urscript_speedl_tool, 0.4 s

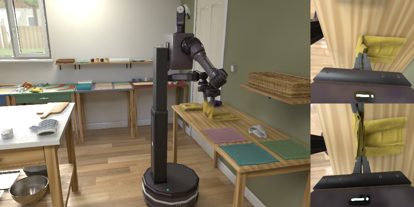R 478 513 1849, 4 98 19, 98 -8 20, 4. L 450 513 1982, 11 98 -15, 97 -7 23, 4. Base. Camera 676, 0 27 96, 100 0 0

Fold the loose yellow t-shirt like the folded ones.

speedl(in_tool([0.002, 0.090, -0.005, -0.06, -0.01, 0.01]), a=5) # right
rq_move(243) # right
speedl(in_tool([-0.003, 0.091, -0.005, -0.05, -0.02, 0.01]), a=5) # left
rq_move(241) # left
set_base([0.000, 0.000, 0.000])
